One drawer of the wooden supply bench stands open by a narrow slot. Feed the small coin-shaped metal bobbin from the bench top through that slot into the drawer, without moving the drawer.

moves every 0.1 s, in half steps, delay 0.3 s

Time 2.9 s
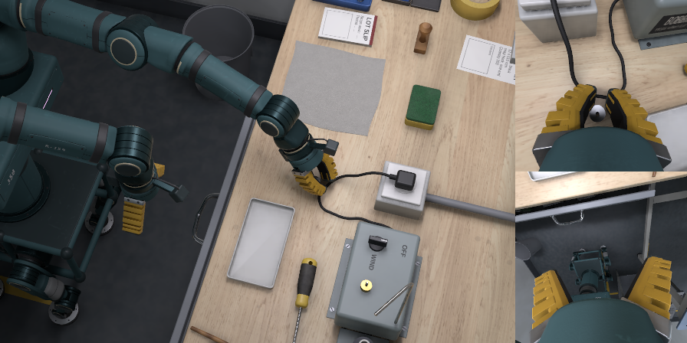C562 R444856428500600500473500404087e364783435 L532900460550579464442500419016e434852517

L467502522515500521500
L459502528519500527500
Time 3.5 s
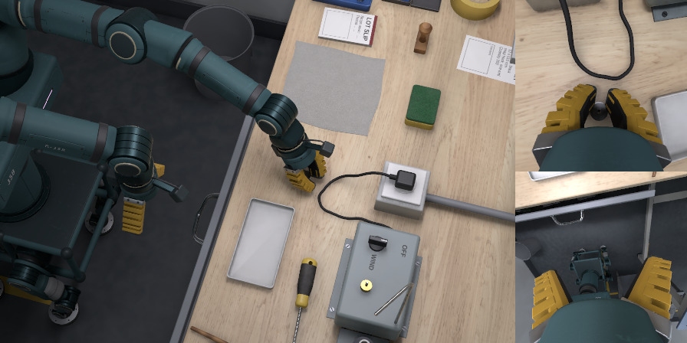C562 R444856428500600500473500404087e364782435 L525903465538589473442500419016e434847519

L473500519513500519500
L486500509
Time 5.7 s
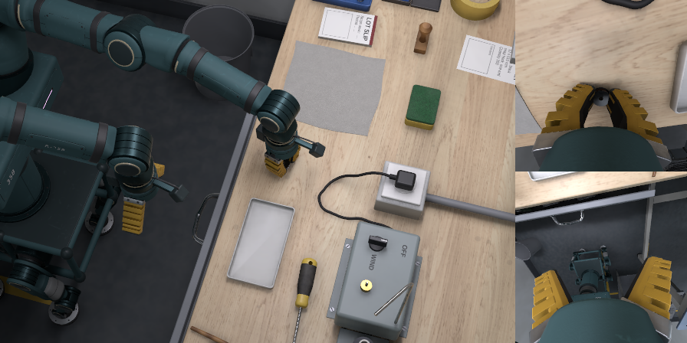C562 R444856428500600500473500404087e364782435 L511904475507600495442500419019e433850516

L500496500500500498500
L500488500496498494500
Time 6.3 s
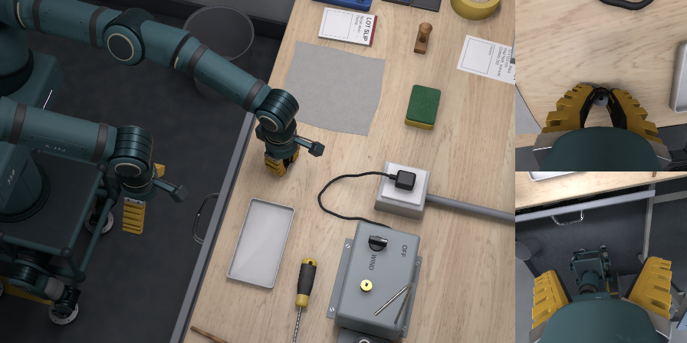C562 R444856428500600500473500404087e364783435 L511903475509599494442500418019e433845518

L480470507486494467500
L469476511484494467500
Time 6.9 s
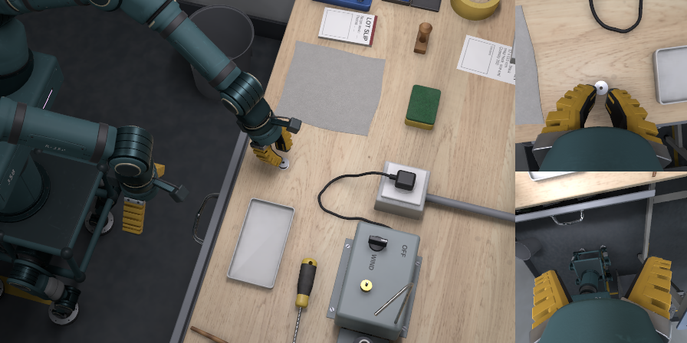C562 R444856428500600500473500404087e364783435 L507894477541589481449506414016e424813529

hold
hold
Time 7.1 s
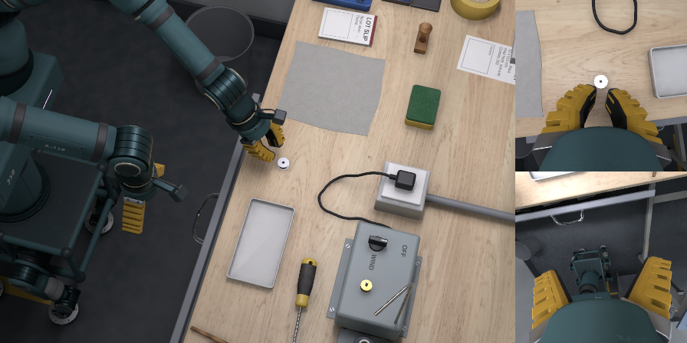C562 R444856428500600500473500404087e364783435 L504893478549584478451506413016e420807528

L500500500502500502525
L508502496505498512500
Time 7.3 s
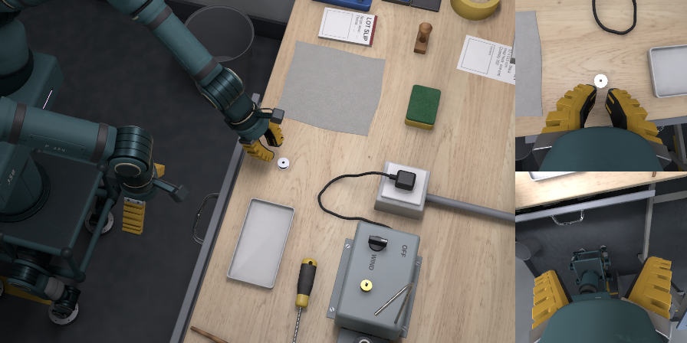C562 R444856428500600500473500404087e364783435 L504893478550584478451506413016e420807528

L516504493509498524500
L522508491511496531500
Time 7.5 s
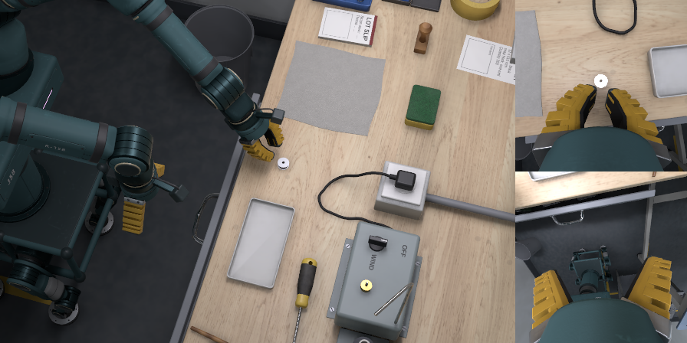C562 R444856428500600500473500404087e364782435 L504893478549584478451506413016e420807528

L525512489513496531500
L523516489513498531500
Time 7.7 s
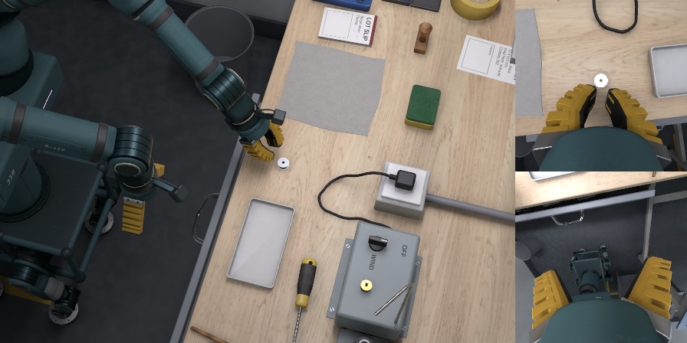C562 R444856428500600500473500404087e364782435 L504893478547586480451506413016e421808528

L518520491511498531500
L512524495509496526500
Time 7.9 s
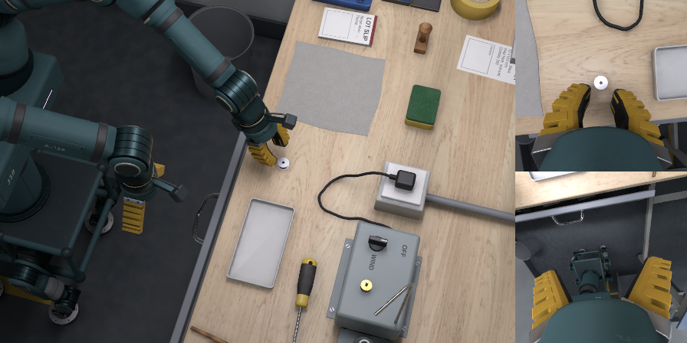C562 R444856428500600500473500404087e364782435 L507894477537592484452504412042e425814528

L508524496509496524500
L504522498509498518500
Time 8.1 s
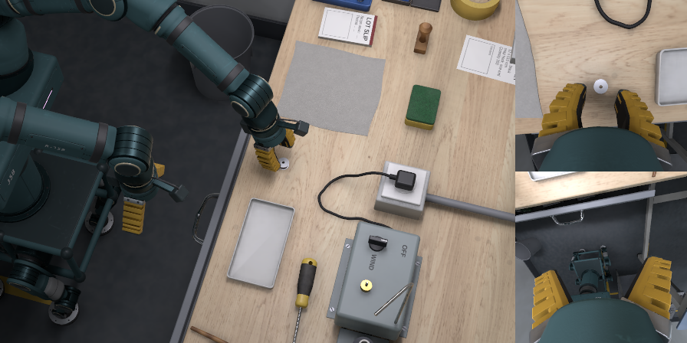C562 R444856428500600500473500404087e364782435 L509895476526596489452503412043e429823525

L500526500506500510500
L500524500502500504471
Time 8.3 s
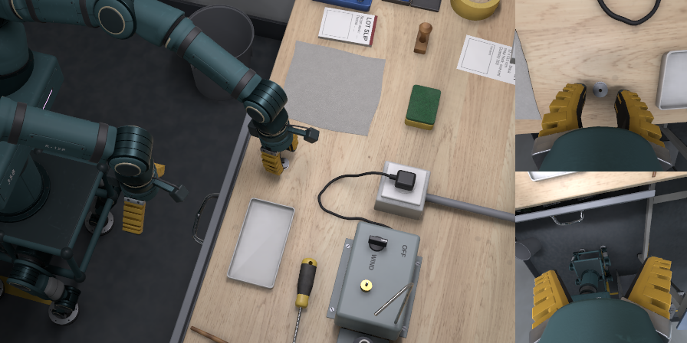C562 R444856428500600500473500404087e364782435 L511898475516598492453501412043e431833521

L500516500
L502508500
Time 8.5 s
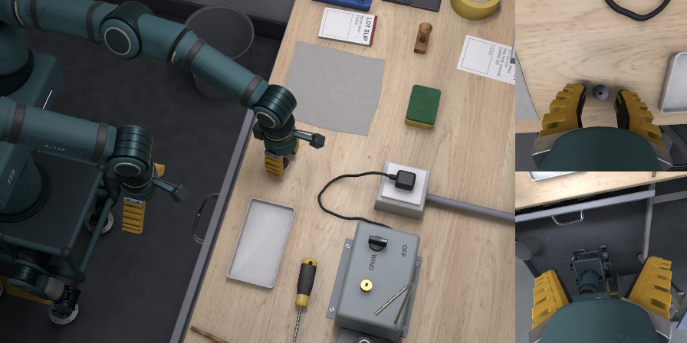C562 R444856428500600500473500404087e364782435 L511900475509599495454500411043e432844517

hold
hold
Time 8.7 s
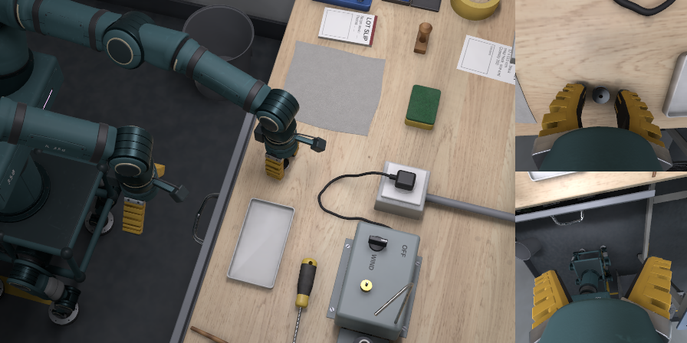C562 R444856428500600500473500404087e364782435 L511903475507600496454500411043e433848516

hold
hold
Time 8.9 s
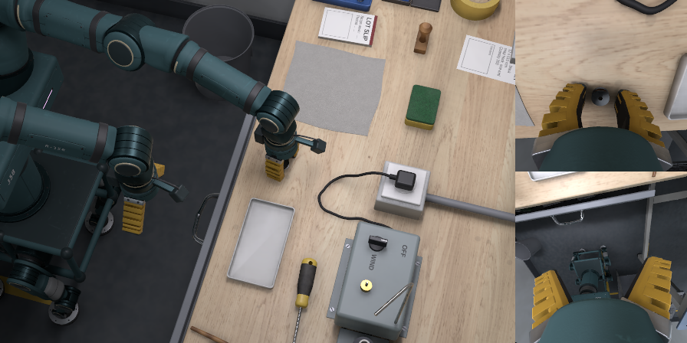C562 R444856428500600500473500404087e364782435 L511904475507600496454500411043e433849516

hold
hold
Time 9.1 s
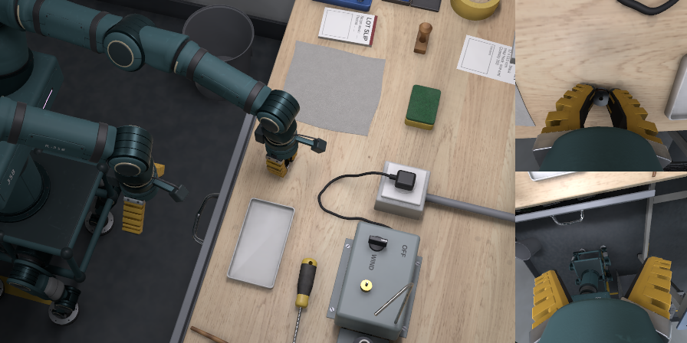C562 R444856428500600500473500404087e364782435 L511904475507600496454500411019e433849516

L500494500498498496500
L500486500496498492500
L500476500493498482500
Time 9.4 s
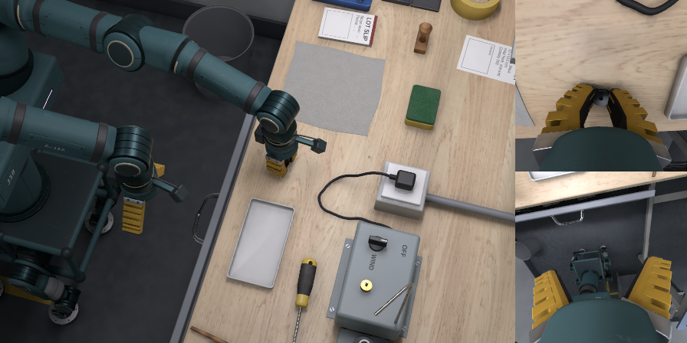C562 R444856428500600500473500404087e364782435 L511904475507600496454500411019e433849516

L498472500491498474500
L492466504487496467500
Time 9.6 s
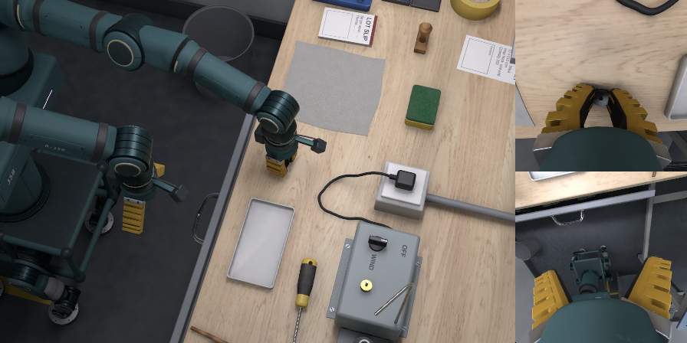C562 R444856428500600500473500404087e364783435 L511904475508600496454500411019e433847516

L484464507486496463500
L473468513486496461500
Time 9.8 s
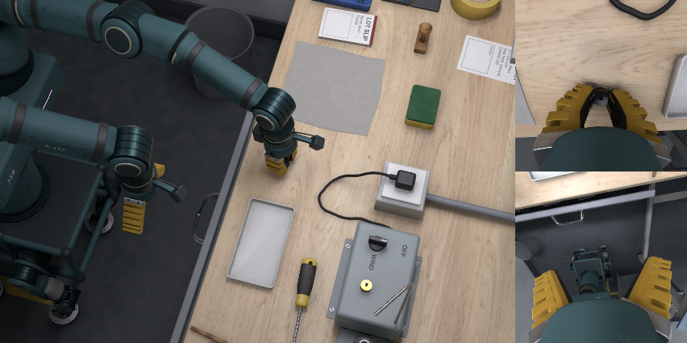C562 R444856428500600500473500404087e364783435 L511902475514599494455501411019e432839519

L461478514486496463500
L453488516486496463500
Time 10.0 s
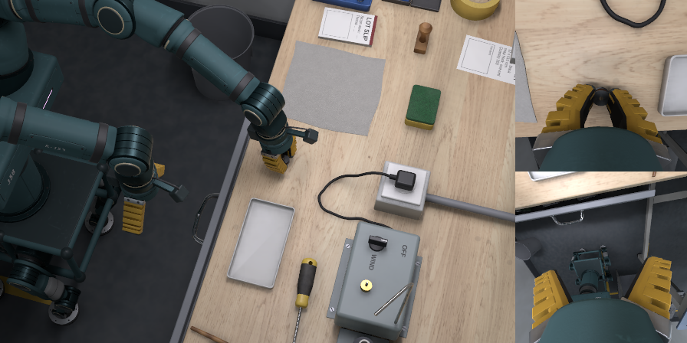C562 R444856428500600500473500404087e364783435 L511898475525596490456502410019e430827523

L449496518486496463500
L449504518486498467500
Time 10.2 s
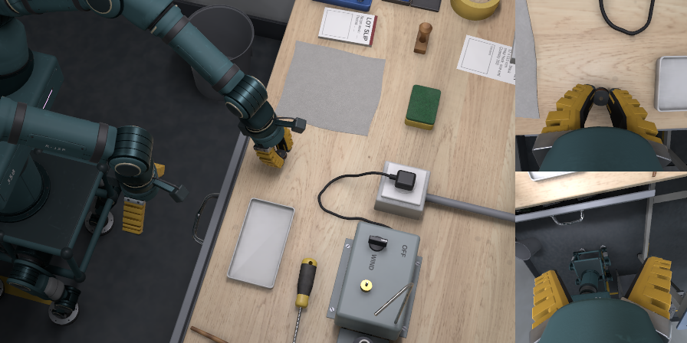C562 R444856428500600500473500404087e364783435 L508895477539591485458504409019e425815526

L453506518485498469500
L455512518487496467500e416510376
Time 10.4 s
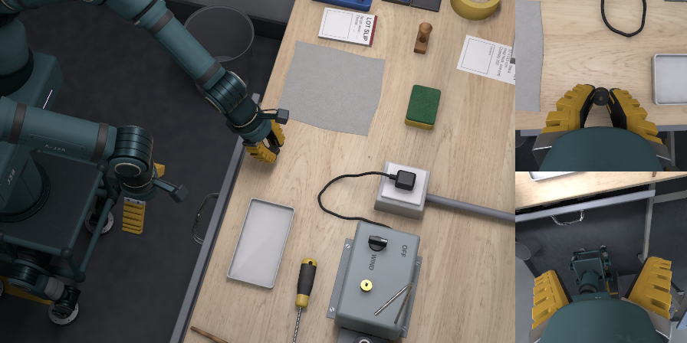C562 R444856428500600500473500404087e364783435 L503893478551584481460504409019e418806525

L459516518488494463500e424536374
L465524518486494459500e439562383
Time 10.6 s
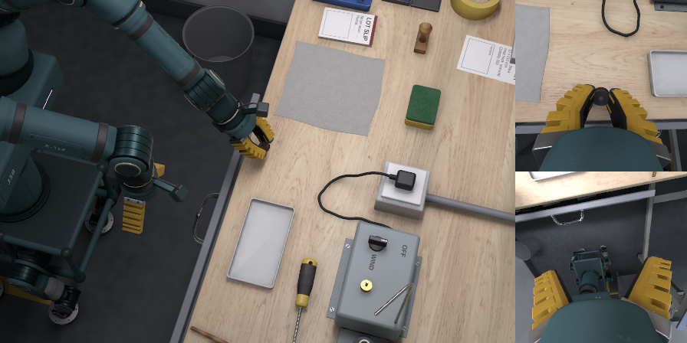C562 R444856428500600500473500404087e364783435 L498893480561576477461504408019e410801517

L471532515486494459500
L480538509486494459500
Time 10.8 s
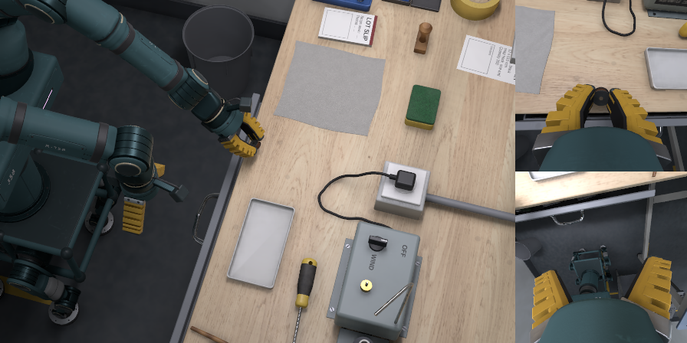C562 R444856428500600500473500404087e364783435 L493895482569568474462503407019e401801505

L488540505486494461500
L494540504486496461500
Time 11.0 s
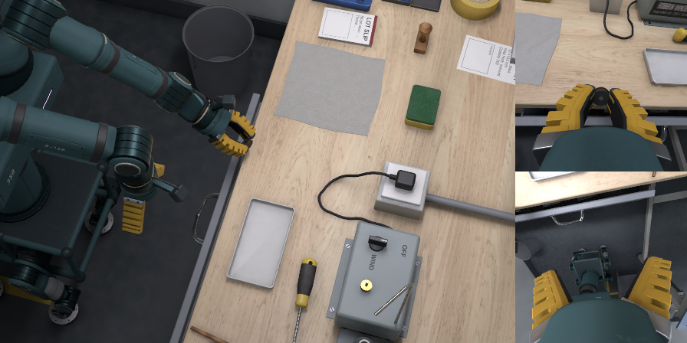C562 R444856428500600500473500404087e364782435 L489897484578556473465503406019e394806493

L500540502486496461500
L502536502486496461500
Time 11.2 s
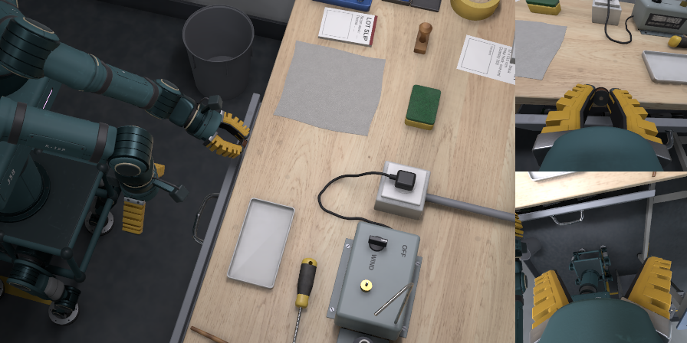C562 R444856428500600500473500404087e364782435 L486900485586542472467503406019e391816484

L504530500486496463500
L502528500486496465500e507588482
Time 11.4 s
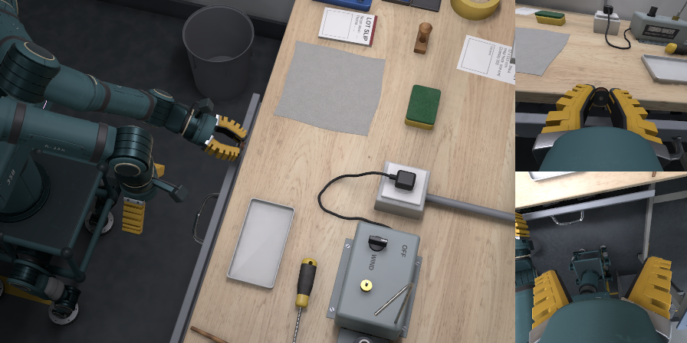C562 R444856428500600500473500404087e364782435 L486903485591529471469503405019e390825478

L502526500487496469500e507580488
L502520498493498482500
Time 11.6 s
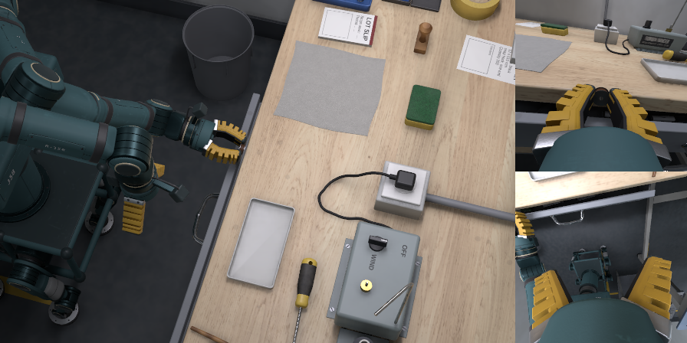C562 R444856428500600500473500404087e364782435 L486907486595514471471502404019e391836474

L504514498
L502510500
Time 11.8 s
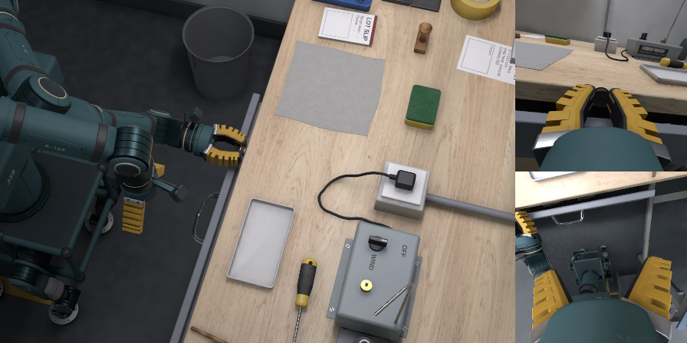C562 R444856428500600500473500404087e364782435 L486909486596500472472501404019e392845472

hold
hold
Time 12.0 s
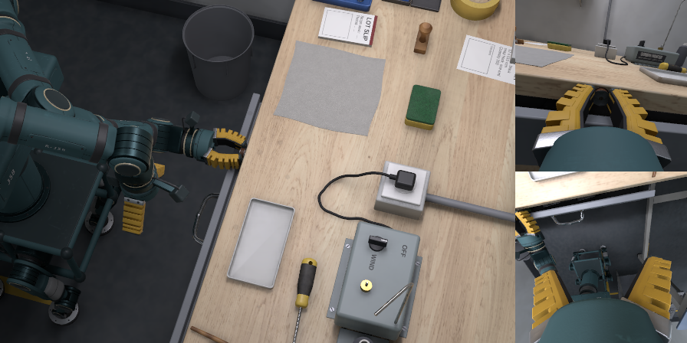C562 R444856428500600500473500404087e364782435 L486911485596492473473500404019e392851472

hold
L500500500500498500524
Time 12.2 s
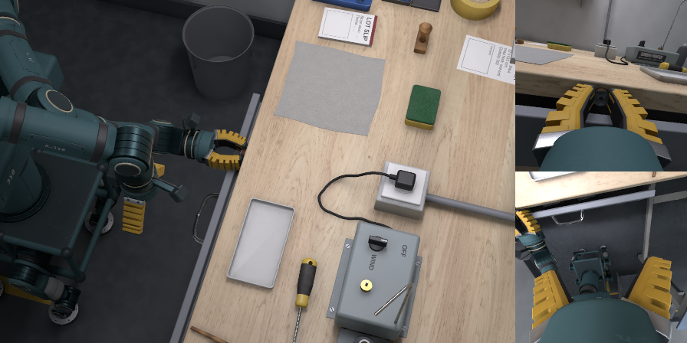C562 R444856428500600500473500404087e364782435 L487912485596491473473500404019e393852472

hold
hold
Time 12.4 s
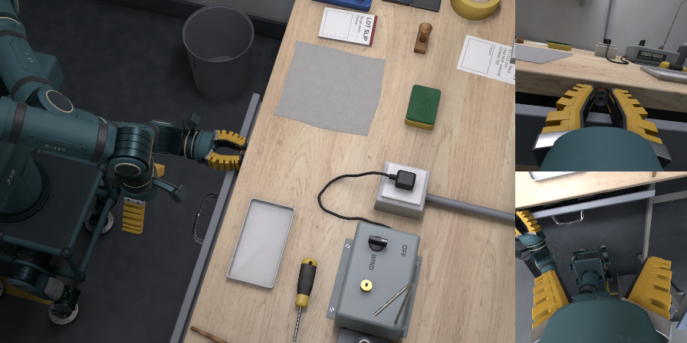C562 R444856428500600500473500404087e364782435 L487913485596492473473500404019e393852472

hold
hold
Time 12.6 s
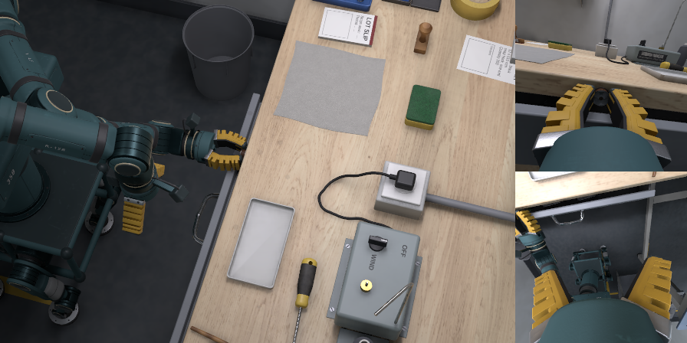C562 R444856428500600500473500404087e364782435 L487913485596492474474500404019e393852472

hold
L496490502
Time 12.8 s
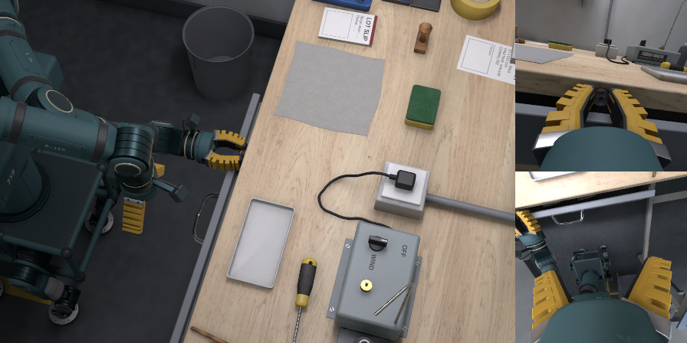C562 R444856428500600500473500404087e364782435 L487913485596492474474500403022e393852472

L480458505
L466430508
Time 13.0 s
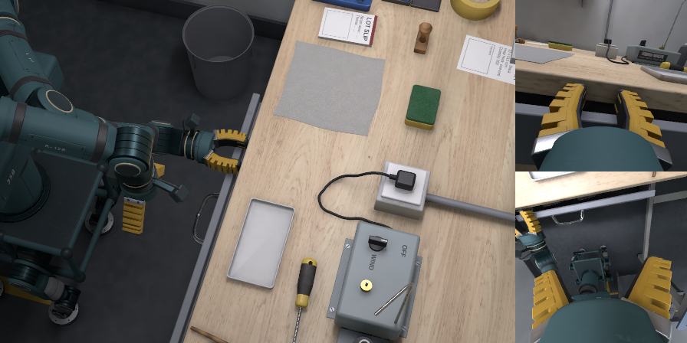C562 R444856428500600500473500404087e364782435 L487913485596492474474500403043e393852472

L459424510
L467438511e464448496
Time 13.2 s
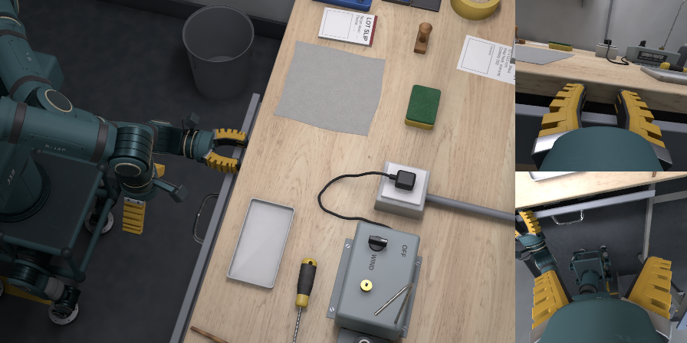C562 R444856428500600500473500404087e364782435 L486911486596492474474500403043e393851472

L484466507
L494488502
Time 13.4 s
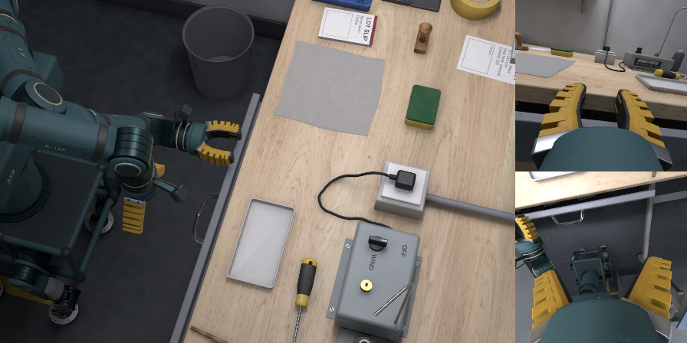C562 R444856428500600500473500404087e364782435 L481903487596492474474500403043e389844471

hold
hold
